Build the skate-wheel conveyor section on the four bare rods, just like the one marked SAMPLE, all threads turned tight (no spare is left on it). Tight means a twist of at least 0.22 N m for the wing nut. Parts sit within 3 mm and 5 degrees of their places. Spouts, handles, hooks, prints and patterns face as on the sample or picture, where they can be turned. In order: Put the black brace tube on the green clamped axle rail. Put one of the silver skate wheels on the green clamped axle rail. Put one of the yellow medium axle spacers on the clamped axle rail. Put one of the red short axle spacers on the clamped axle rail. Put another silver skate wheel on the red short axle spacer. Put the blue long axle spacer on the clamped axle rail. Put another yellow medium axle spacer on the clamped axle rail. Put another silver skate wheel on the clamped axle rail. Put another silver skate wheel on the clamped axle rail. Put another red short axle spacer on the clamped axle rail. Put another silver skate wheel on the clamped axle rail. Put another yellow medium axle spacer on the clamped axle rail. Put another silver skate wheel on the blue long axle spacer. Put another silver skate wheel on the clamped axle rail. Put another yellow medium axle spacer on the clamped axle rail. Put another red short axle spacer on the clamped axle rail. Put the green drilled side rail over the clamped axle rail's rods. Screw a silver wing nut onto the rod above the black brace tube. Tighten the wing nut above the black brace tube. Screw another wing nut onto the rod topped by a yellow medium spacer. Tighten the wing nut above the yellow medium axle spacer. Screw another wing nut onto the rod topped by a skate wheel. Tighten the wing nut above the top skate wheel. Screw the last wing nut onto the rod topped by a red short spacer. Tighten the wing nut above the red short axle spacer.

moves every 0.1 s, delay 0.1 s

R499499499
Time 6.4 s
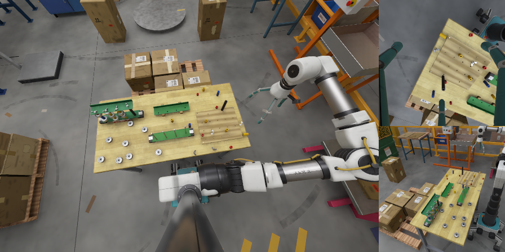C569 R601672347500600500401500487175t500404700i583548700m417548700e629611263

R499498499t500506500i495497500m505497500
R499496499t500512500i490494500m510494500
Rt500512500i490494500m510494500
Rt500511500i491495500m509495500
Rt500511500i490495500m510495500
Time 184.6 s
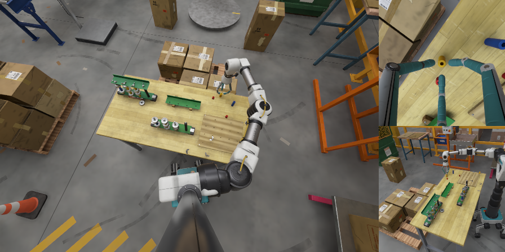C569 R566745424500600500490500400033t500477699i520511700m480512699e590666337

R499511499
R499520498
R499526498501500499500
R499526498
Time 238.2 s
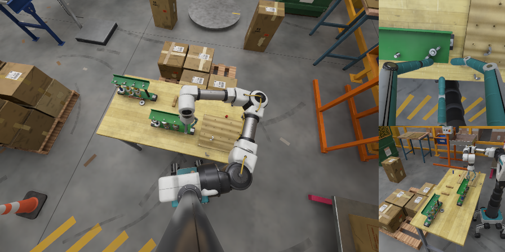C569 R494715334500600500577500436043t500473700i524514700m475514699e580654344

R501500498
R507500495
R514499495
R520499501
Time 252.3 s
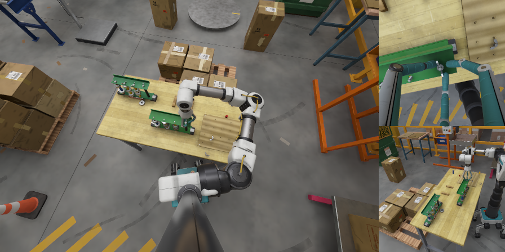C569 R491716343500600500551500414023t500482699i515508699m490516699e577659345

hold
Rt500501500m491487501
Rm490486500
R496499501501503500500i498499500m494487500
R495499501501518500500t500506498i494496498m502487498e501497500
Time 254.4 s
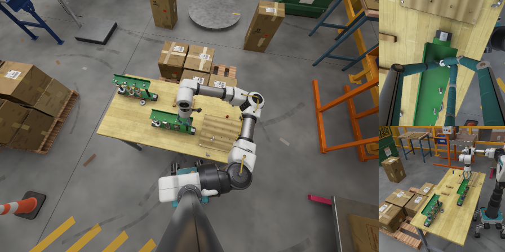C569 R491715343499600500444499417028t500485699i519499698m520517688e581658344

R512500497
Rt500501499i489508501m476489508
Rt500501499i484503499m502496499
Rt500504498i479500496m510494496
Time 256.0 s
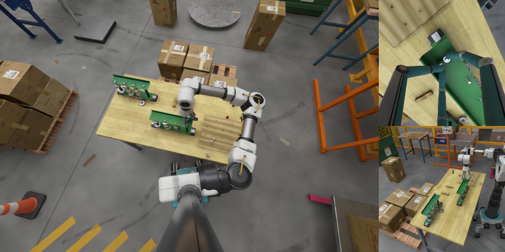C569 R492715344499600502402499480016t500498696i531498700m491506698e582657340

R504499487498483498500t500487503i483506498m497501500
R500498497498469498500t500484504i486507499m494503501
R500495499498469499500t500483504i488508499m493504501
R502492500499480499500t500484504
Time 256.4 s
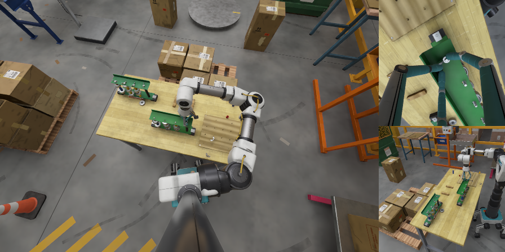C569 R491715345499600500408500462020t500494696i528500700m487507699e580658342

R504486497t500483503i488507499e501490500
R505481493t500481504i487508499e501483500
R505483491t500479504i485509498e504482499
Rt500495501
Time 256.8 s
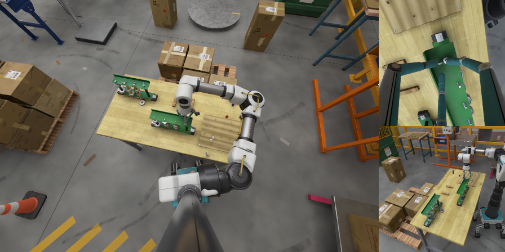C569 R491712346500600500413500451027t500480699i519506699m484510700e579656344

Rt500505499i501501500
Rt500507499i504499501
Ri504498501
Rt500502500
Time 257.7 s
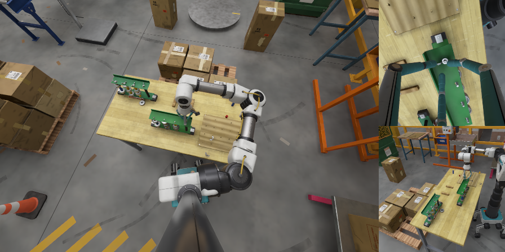C569 R490710345500600500415500448025t500481699i517509699m484509699e577653345

R500499496501431500500t500507498i491495497m509495497
R500499496501429500500t500497502i504502502m496502502
R500499496500428499500t500497502
R500500496500428499500
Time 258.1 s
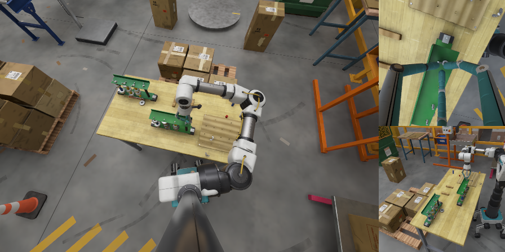C569 R491710345500600500467500406010t500487698i509505697m491505697e578654345

R499500495500428499500t500499500
R499500495500428500500
R499499495500428500500
R500499496500427500500
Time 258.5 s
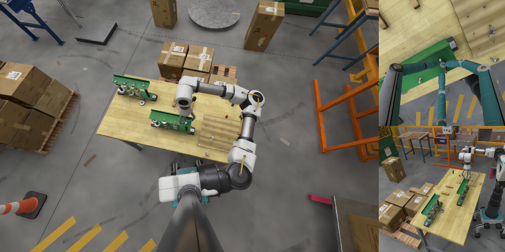C569 R491710344500600500542500409021t500483700i515508699m486508699e577655345

R500500496501431500500
R499504497501449500500
R499508498500470500500
R499511499
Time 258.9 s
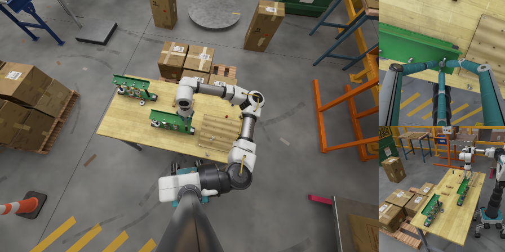C569 R491710343500600500592500460021t500483699i515508699m486508699e577656345

R499512499500496500500
R499510499
R499507498500503500500
R499504498500518500500
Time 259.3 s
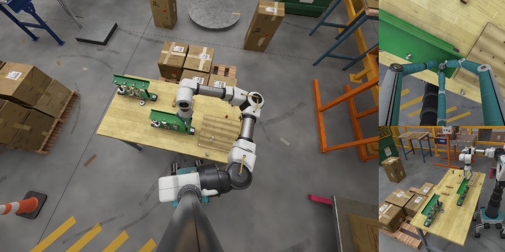C569 R491714343500600500596500471021t500483699i515508699m486508699e578658345

R499501499500535500500
R499500499500548500500e503498499
R499499499500555500500
R498499499500557500500m498498500
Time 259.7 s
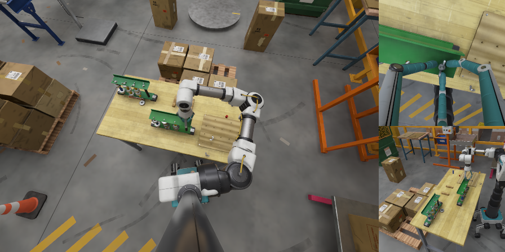C569 R491715343500600500584500446022t500483699i515508699m486511700e578658344

R498499499500555500500m497496500
R497499499500541500500m496494500
hold
Rm494493501
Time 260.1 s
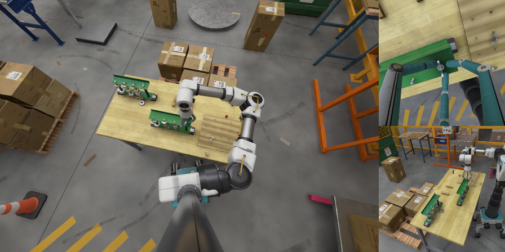C569 R491715343500600500541500409023t500483699i515508699m490516699e577658345

R496499500501504500500
Rm492491501
Rm490489501
Rm489488501
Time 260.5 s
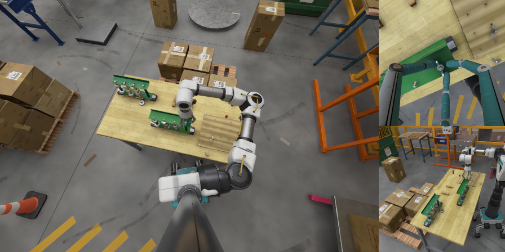C569 R491715343500600500532500405023t500482700i515508699m492517699e577658345

R496499501500503500500i498499500m492486501
R495499501500517500500t500509497i490494496m504484497
R494499502500534501500t500518494i479488491m515479492
R495499502500548501500t500524491i474485487m522474487
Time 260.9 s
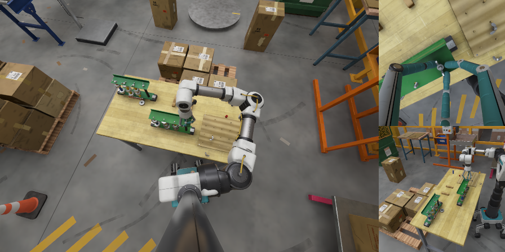C569 R490715343500600500525500403016t500484699i509505697m495517698e577658345

R497498502500553501500t500519493i482490492m515476490
R498498502500541500500t500515494i484493494m507477493
R499499502500525500500t500512496i486496496m494483499
R501499501t500508497i488499497m485489503
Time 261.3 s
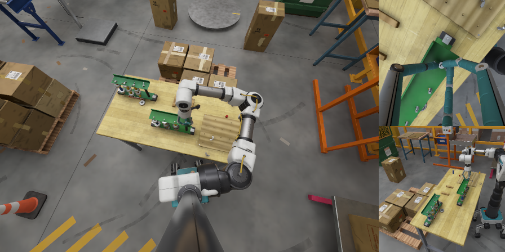C569 R490715343500600500477500403018t500486698i512501697m515512691e577658345

Rt500505498i491501499m480491505
Rt500503499i493503500m477492506
Rt500502500i494504501m476493507
R502499501501505499500t500501500i495504501m475493507
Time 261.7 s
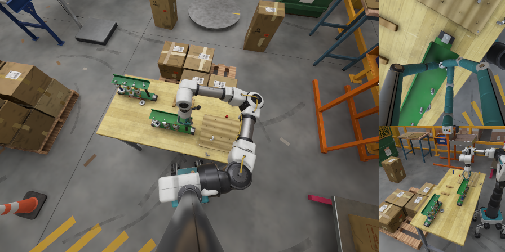C569 R490715343499600500473500404019t500486698i513501696m517512691e578658345

R504499500500520499500i496505501
R505499500500537499500t500499500i497505501m473494507
R506499500500551499500t500498500i498506502m471494508
R507499499500556499500m468495509
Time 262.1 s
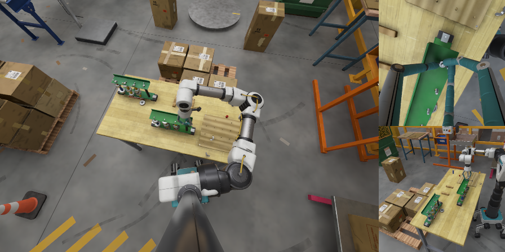C569 R491715343499600500455500411023t500487698i516500696m521511689e579658344

R508499497499544499500t500497501i495508502m465496510e506497498
R510499495499529499500t500499501i490509502m468497512e506498498
Rt500501501i484506500m495499502
Rt500503499i478503497m509494497
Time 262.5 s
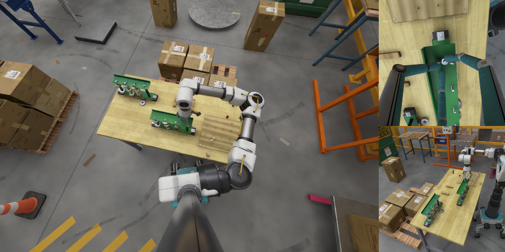C569 R492715344499600501423500437018t500491698i524499699m490506699e581658343

Rt500505497i474501495m511493495
Rt500502498i478502496m505497498
R510501488499504499500t500499500i481504498m498501501
R511501486499516499500t500497501i483505499m495503502
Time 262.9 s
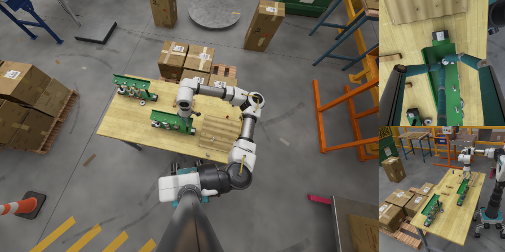C569 R492715344499600501421500439012t500492698i525499699m497502696e581657342

R511501484499530499500i484506499m495503502
R512501483499542499500t500496500i484507499m496502501
R512501482499545499500t500495501i484509500m497501501
R511501480499535499500m498501501
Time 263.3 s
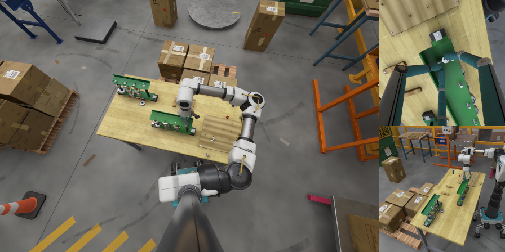C569 R492715344499600501407500463017t500493697i529495699m492505698e582657341

Rt500492502m498501501
R509500476498510499500i481513500
Rm498501500
R507500475
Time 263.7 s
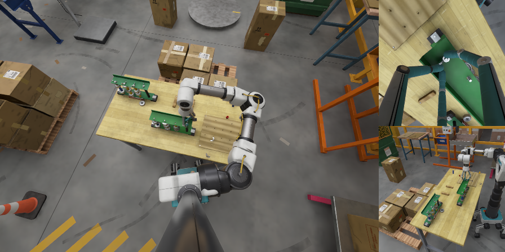C569 R492715344499600502401499486017t500498697i530493698m491507699e581657340

Ri481513501
R506500477498498499500i483510501
R503500487498482498500t500487503i484510501m496500501
R499499497499466498500t500484503i486512501m494502501
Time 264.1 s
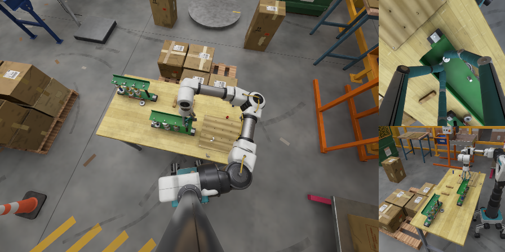C569 R492715344499600502401499485017t500498696i530493698m491507698e581658340

R499496499499467498500t500483503i488512501m493503501
R501492500500478499500t500483503i489512500
R503486497t500482504i488512500
R504483493t500481504i487509499e502485500
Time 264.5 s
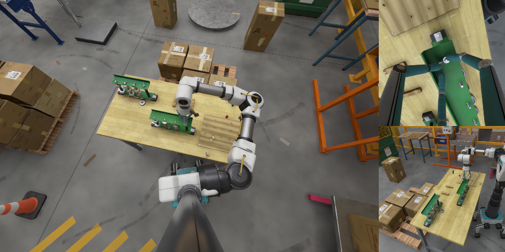C569 R491714347500600500410500456023t500492697i526502700m484509699e579658345

R503485491t500482503i488511499e502485500
Rt500499500i497503500e500488500
Rt500506499i502499500
hold
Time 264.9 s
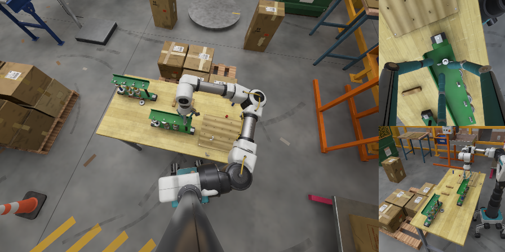C569 R491709345500600500411500455029t500475700i514512699m484509700e578653345

hold
hold
R500494498500498500500t500503500i498499500m502499500
R503490497500494500500t500505500i497498500m504497500
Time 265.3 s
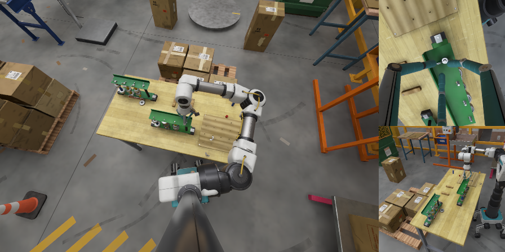C569 R490709345500600500411500455026t500480699i516510699m484509700e577653345

R509487495500484500500t500505500i497498500
R515489492500473500500t500505500i497498500m504498500
R522491489500462500500t500505500i497498500m505498500e525490489
R526493487500455500500t500505500i497498500m505498500e530486486
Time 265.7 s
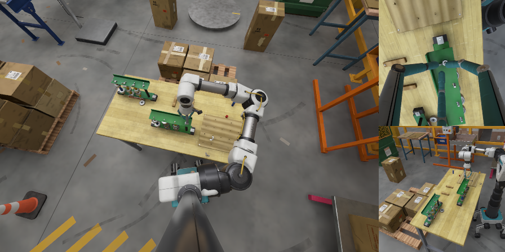C569 R494706344500600500420500440015t500487699i513508699m488507700e579651344

R529498487500451500500t500505500i497498500m504497500e532490484
R529504486500450499500t500505500i497498500m504497500
R530514486500449499500t500505500i497498500m504497500
R529521487500449499500t500505500i497498500m505498500
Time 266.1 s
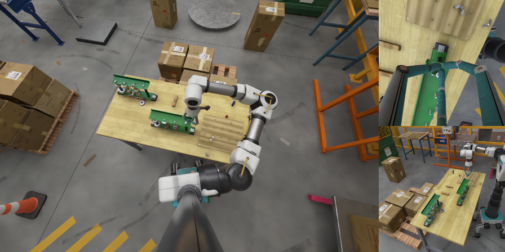C569 R502706340500600500461500408003t500493699i509505699m494503700e588648340

R530526486500449500500i497498501m504498500
R529528486500449500500i496498500
R530528486500448500500i495497500
R529528486500448499500t500505498i496497498m506495497
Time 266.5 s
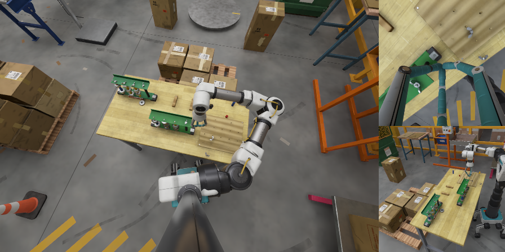C569 R512714337500600500514500401000t500495700i506504700m495504701e598654334

R529529486501448499500t500507497i494496497m508494496e534511472
R529529486500448500500
R530529486500449500500m508495497
R530528486500449500500t500506498
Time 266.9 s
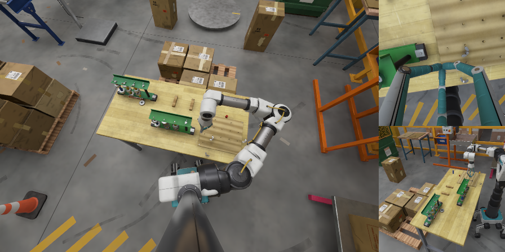C569 R520722333500600500559500419000t500496700i506503700m496503700e607658327

R530528486500449500500
R529528487501448500500
R529528486500448499500
R529528487501449499500m507495497
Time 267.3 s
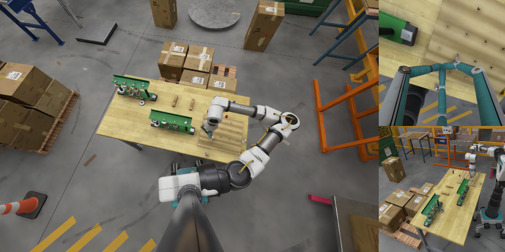C569 R529732329499600500593500462000t500496700i506503700m496504701e617661317

R527527487500452499500
R525524488500456500500
R519519490500465500500t500505498m507496497
R514514493500474500500
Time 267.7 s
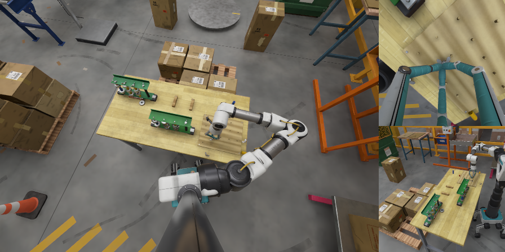C569 R538741326500600500599500514000t500496700i506503700m496504701e624663307

R508508495500484500500
hold
hold
hold
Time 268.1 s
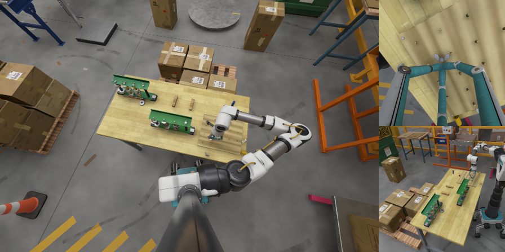C569 R542744324500600500593500536000t500495700i506503700m496504700e627663302

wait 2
R498505500500499500500
R497512501500498500500
R497517501500497500500i494497498
R497518500t500504498m506497497
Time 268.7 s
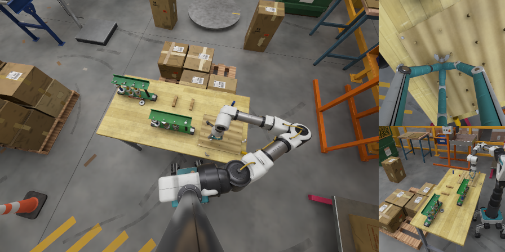C569 R542745324500600500593500537000t500495700i506503700m496504700e627663302

R498515499
R498511499
R499507499
R499505499
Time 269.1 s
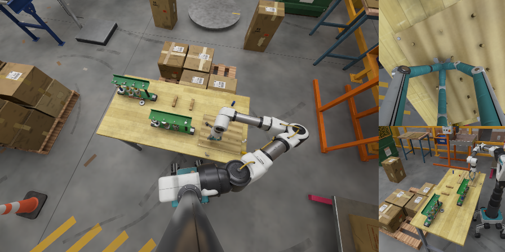C569 R541751325500600500592500539000t500495699i506504700m496504700e626665303

R502503497
R504502495
R506502494t500509497i489493495m512493495
R507502493t500515494i482490492m519489491
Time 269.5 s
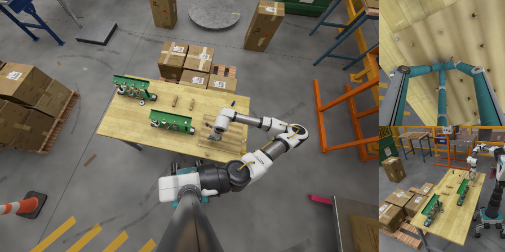C569 R542752325499600500592500539000t500495699i506503700m496504700e626665302

R507502492i482490491
R507503492m519488491
R507503492t500514495
R507505492
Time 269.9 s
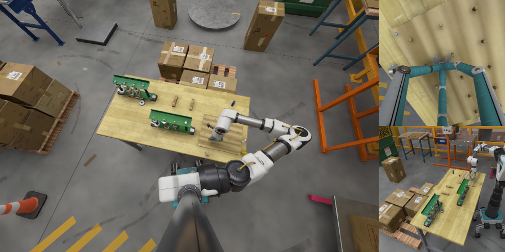C569 R544752323499600500592500539000t500497698i505504699m497504700e628665299

R507505493t500514495i483489492
R506504494
R505497495t500511497i488493495m514490494
R503490496t500512496i486492494m516489493
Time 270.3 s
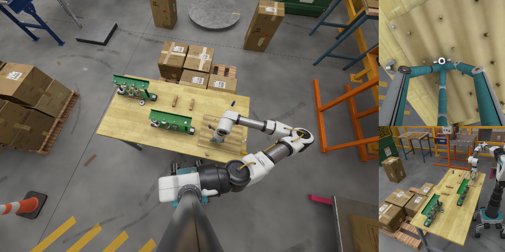C569 R546754321500600500592500539000t500497699i505503699m497504700e629664296

R500485498t500513495i484491493m517488492
R498483499t500515494i482489492m519487490
hold
R498492499
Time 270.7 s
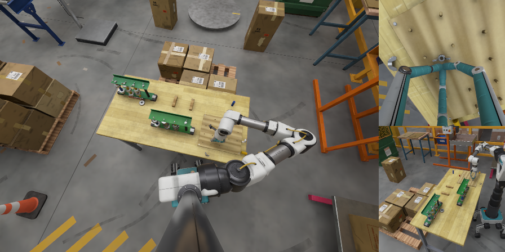C569 R547751321500600500592500539000t500497699i505503699m497504700e630663295

Rt500511496i487492494m515489493
Rt500504498i495497498m506495497
hold
Ri495497498
Rt500504498
